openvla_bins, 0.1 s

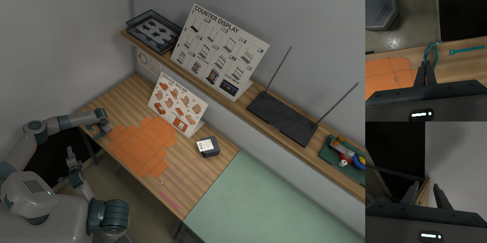R -699 190 1511, -46 -53 71, -6 -78 -62, 50. L -535 89 1635, -20 49 85, -74 -64 19, 4. Base. Camera 2308, 11 -56 -82

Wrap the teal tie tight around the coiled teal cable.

128 128 128 128 128 128 101 122 121 126 140 119 136 10 128 128 128
